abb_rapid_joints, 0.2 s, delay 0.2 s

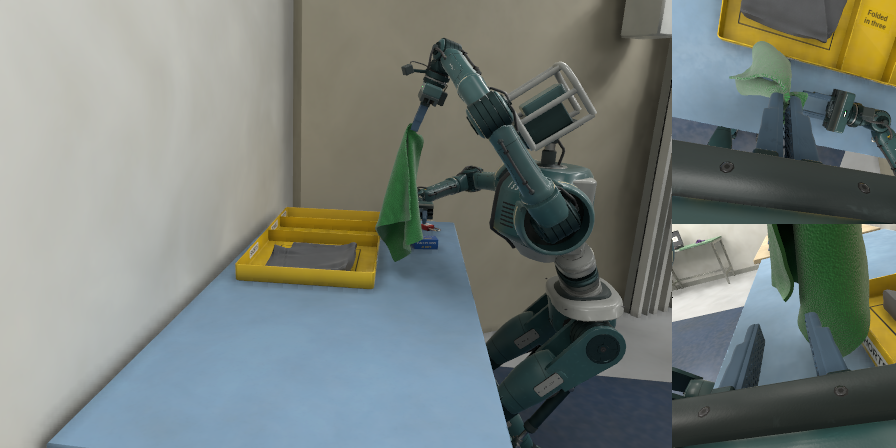R joints 71 69 -84 118 -11 41 -95, 377 -92 137, -2 100 -9, 100 2 0, 39. L joints 143 14 -87 73 120 -105 -110, 396 22 433, 34 -6 -94, 6 -99 9, 4. Torso joints 265. Base. Camera 389 1539 555, 14 -95 -26, -99 -15 2
T_ROB_R: MoveAbsJ [71.0,69.2,-84.3,118.2,-11.4,41.3,-95.2], vmax, fine, tool0;
T_ROB_R: g_MoveTo 38.9;
T_ROB_L: MoveAbsJ [143.0,13.7,-87.4,73.2,120.4,-104.9,-109.8], vmax, fine, tool0;
T_ROB_L: g_MoveTo 4.0;
Set_torso [264.8];
Set_base [0.0,0.0,0.0];

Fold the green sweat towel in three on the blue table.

T_ROB_R: MoveAbsJ [72.6,63.3,-84.5,118.5,-13.7,37.2,-91.6], vmax, fine, tool0;
T_ROB_R: g_MoveTo 36.2;
T_ROB_L: MoveAbsJ [143.0,13.7,-87.4,73.2,120.4,-104.9,-109.9], vmax, fine, tool0;
T_ROB_L: g_MoveTo 3.8;
Set_base [-0.1,0.1,0.0];
